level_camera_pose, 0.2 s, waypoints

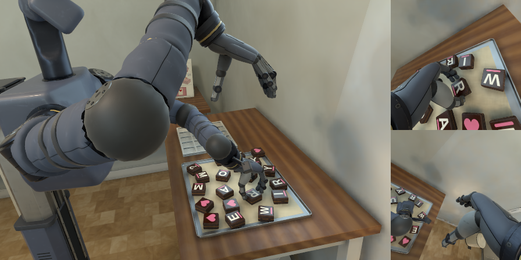R 82 193 606, 0 100 0, 100 0 5, 96, tips 15 -12 123, 21 106 124, 4 106 125, -13 107 122, -28 104 102. L 124 569 751, 0 100 1, -87 0 -50, 46, tips 15 -16 124, 24 -78 125, 6 -78 125, -10 -40 66, -21 -39 59. Camera 601, -4 41 91, 99 10 0
R521548401500600500600500505096t500500500i500500500m500500500r500500500l500500500 L531642438500600501413500450046t500500500i500500500m500500500r500500500l500500500

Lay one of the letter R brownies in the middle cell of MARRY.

R520549402 L531643438500600499413500450036t500496500i500506500m501506500r500500501
